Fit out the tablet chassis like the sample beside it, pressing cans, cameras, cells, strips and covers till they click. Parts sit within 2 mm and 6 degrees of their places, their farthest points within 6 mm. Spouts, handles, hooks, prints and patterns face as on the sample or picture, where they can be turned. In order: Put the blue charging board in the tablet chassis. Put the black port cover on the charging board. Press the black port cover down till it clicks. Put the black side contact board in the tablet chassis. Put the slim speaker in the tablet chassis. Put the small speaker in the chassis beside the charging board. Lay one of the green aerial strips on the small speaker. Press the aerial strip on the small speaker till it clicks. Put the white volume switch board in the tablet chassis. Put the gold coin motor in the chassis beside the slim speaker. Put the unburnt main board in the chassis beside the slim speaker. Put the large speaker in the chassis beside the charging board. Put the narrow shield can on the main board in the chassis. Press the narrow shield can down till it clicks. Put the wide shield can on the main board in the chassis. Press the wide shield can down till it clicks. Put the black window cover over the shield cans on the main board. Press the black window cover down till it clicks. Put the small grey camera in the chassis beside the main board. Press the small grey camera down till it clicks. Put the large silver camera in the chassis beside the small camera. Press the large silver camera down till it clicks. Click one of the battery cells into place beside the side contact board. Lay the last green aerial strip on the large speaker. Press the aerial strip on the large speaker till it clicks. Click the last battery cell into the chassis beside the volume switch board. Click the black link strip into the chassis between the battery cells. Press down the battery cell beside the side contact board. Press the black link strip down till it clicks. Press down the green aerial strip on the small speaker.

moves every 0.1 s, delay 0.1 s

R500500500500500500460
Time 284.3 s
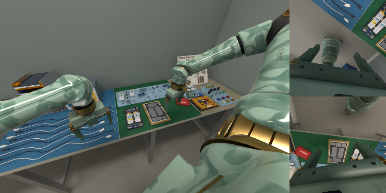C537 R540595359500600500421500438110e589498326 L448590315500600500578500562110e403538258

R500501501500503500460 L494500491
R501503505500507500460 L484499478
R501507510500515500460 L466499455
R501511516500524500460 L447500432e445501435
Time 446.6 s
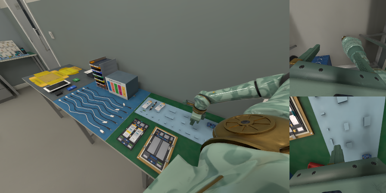C537 R577632355499600500553500585000e612529314 L380590224500600499578500562110e387536153

B523514500
B527517500
B530519500
B533521501
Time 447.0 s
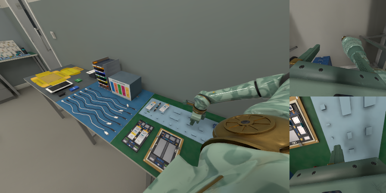C537 R577632355499600500553500585000e612529314 L380590224500600499578500562110e387536152

B535521501
B536522500
B536522500
B535522500
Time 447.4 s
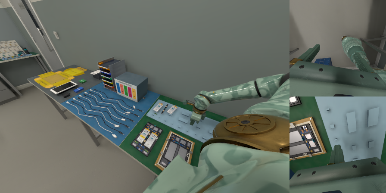C537 R577632355499600500553500585000e613529314 L380590224500600499578500562110e388536153

B533520500
B530519500
B526516500
B522513500
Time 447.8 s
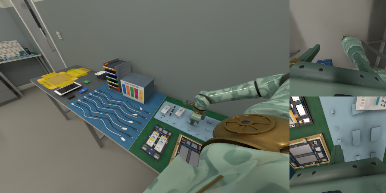C537 R577632355499600500553500585000e613529314 L380590224500600499578500562110e388536152

B518511500
B513508500
B508505500
hold
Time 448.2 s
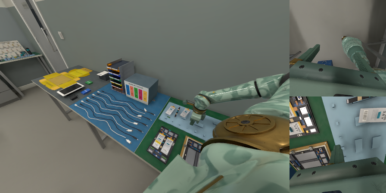C537 R577632355499600500553500585000e613529314 L380590224500600499578500562110e388536152

B505499500
B511498500
B517498500
B522498500
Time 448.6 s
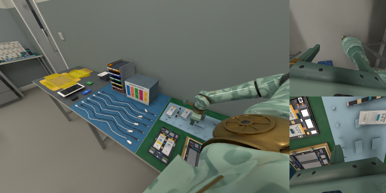C537 R577632355499600501553500585000e611529315 L380590224500600500578500562110e387537154

B527497500
B531497500
B533497500
B534496500
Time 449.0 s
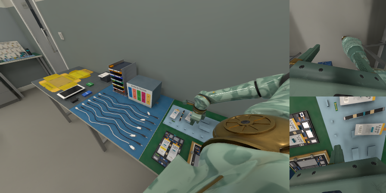C537 R577632355499600500553500585000e612529314 L380590224500600499578500562110e388536153

B534496500
B533497500
B531497500
B528497500
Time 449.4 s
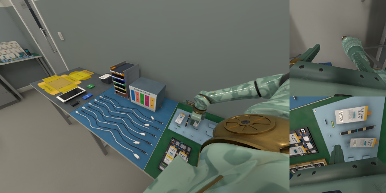C537 R577632355499600500553500585000e612529314 L380590224500600499578500562110e388536152

B524497500
B518498500
B511499500
B505500500
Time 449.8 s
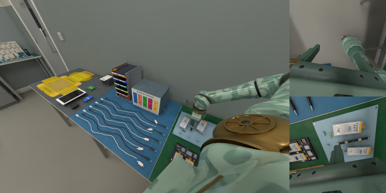C538 R577632355499600500553500585000e613529313 L380590224500600499578500562110e388536152

hold
hold
hold
hold
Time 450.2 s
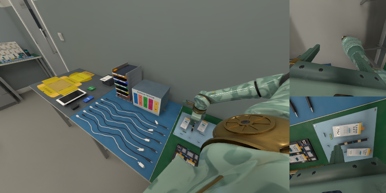C537 R577632355499600500553500585000e612529314 L380590224500600499578500562110e388536153

hold
hold
hold
R500497500e500495500 L500497500
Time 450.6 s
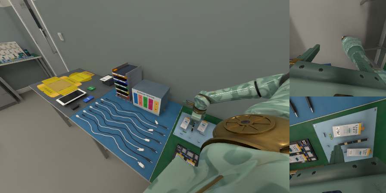C537 R577632355499600500553500585000e612529314 L380590224500600499578500562110e388536153

R500491500e498486503 L500491500e500491500
R500483500e497477504 L500483500e501483500
R500477500e497472504 L500477499e501477500
R500473499e498469502 L501472499e500475500
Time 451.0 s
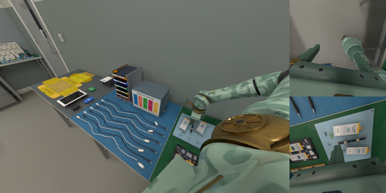C537 R577632356499600500553500585000e611528316 L380590225500600499578500562110e387538153

R500471500e498468501 L500470500e500476500
R500474500e498472501 L500475500e500478500
R500478500e499476501 L500478500e500479500
R500480500e499478501 L500480500e500479500
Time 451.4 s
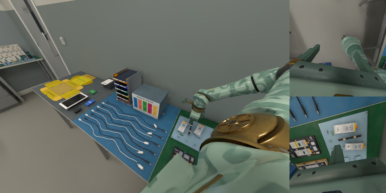C537 R576630357499600500553500585000e609526317 L379588226500600499578500562110e387538154

R500479500e499477502 L500479500e500479500
R500478500e498476502 L500479500e500479500
R501478500e498476502 L500478500e500479500
R501479500e498476502 L500478500e500479500
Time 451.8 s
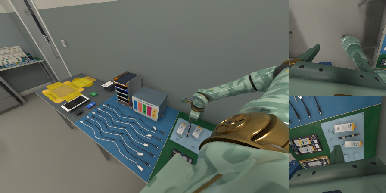C537 R575630357499600500553500585000e608524319 L378588226500600499578500562110e386537155

R500482500e498478503 L500482500e500480500
R500487499e497482504 L500488500e500482500
Re497490504 L500495500e500490500
Le500497500
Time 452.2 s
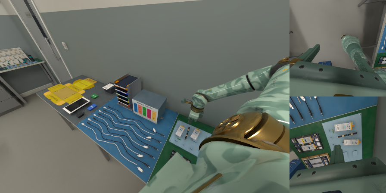C537 R575632358499600500553500585000e607524320 L378590227500600499578500562110e386538155

hold
hold
hold
R500505502501500501500
R500514505501501502512
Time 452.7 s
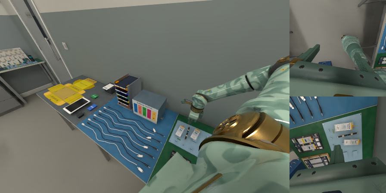C537 R575632358499600500553500585000e607523321 L378590227500600499578500562110e386537155

R501526509502502504500
R501536513503503506500
R501544516504503507500
R501549518505504507500
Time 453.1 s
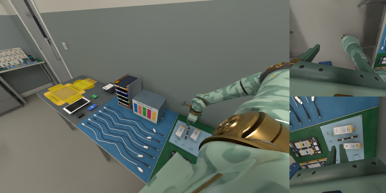C537 R575642361494600503555501583012e606532323 L378590227500600499578500562110e386537155

R501551518506504507500
R501550518506504507500
R501544516505503506500
R501536513505503505500
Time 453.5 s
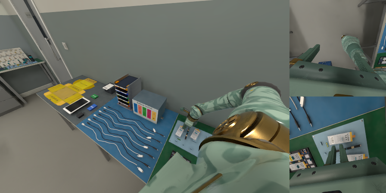C537 R575661368485598509559502581012e602550326 L378590227500600499578500562110e386537155

R501524509504502503500
R501514506502501502500
R501506502
hold
